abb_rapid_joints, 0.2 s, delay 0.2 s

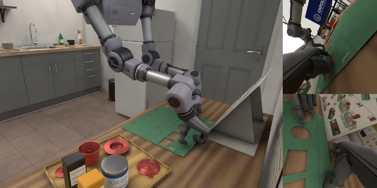R joints 26 -10 57 11 -60 -55, 569 -129 6, -1 -16 -99, 62 77 -14, 27, tips 15 18 108, 24 76 111, 5 44 74, -11 40 66, -27 38 60. L joints 6 -2 76 58 -62 -113, 489 86 -7, 48 -25 -84, -4 95 -30, 0, tips 33 -76 96, 27 -113 120, 5 -40 64, -11 -38 59, -27 -36 55. Torso joints 573. Base. Camera 789 -737 435, -58 74 -34, 78 63 3
T_ROB_R: MoveAbsJ [25.5,-10.1,56.8,10.9,-60.3,-54.5], vmax, fine, tool0;
T_ROB_R: g_MoveTo 26.6;
T_ROB_R: Set_thumb [15.0,18.4,108.1];
T_ROB_R: Set_index [23.6,76.3,110.5];
T_ROB_R: Set_middle [5.0,43.8,74.4];
T_ROB_R: Set_ring [-11.3,40.2,66.3];
T_ROB_R: Set_little [-27.0,37.6,59.7];
T_ROB_L: MoveAbsJ [6.3,-2.2,76.1,58.4,-61.8,-112.9], vmax, fine, tool0;
T_ROB_L: g_MoveTo 0.0;
T_ROB_L: Set_thumb [32.7,-76.3,96.0];
T_ROB_L: Set_index [26.8,-113.3,119.9];
T_ROB_L: Set_middle [5.0,-40.1,63.8];
T_ROB_L: Set_ring [-11.3,-37.8,58.5];
T_ROB_L: Set_little [-26.8,-36.0,54.7];
Set_torso [572.9];
Set_base [0.0,0.0,0.0];

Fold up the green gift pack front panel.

T_ROB_R: MoveAbsJ [24.7,-11.0,60.2,10.0,-63.1,-53.8], vmax, fine, tool0;
T_ROB_R: g_MoveTo 25.5;
T_ROB_R: Set_thumb [14.9,18.3,108.1];
T_ROB_R: Set_index [23.5,73.0,108.9];
T_ROB_R: Set_middle [5.0,44.2,74.1];
T_ROB_R: Set_ring [-11.3,40.1,66.5];
T_ROB_R: Set_little [-26.9,38.0,59.5];
T_ROB_L: MoveAbsJ [5.7,-3.3,75.1,54.2,-59.7,-113.6], vmax, fine, tool0;
T_ROB_L: Set_thumb [33.7,-75.3,97.4];
T_ROB_L: Set_index [23.8,-82.0,126.0];
T_ROB_L: Set_middle [5.0,-39.5,63.8];
T_ROB_L: Set_ring [-11.1,-37.9,58.4];
T_ROB_L: Set_little [-26.7,-36.6,54.8];
Set_torso [572.0];
Set_base [-0.1,0.0,0.0];
